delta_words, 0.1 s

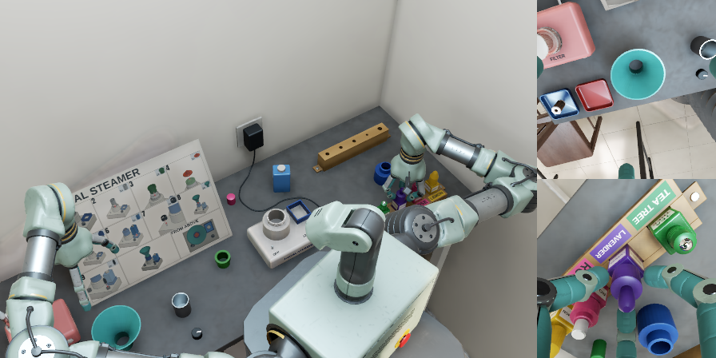R 346 1288 1011, 0 100 0, -75 0 66, 36, tips 0 -26 147, 23 13 147, -23 13 147. L -420 1093 650, 0 100 0, 70 0 72, 142, tips 0 82 147, 71 -41 147, -71 -41 147. Base. Camera 1378, -1 77 64, 100 2 0

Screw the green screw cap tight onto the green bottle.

R right 1 up 34 away 1 ccw 1 open 1t500499500i500501500m500500500 L right 0 B500500500
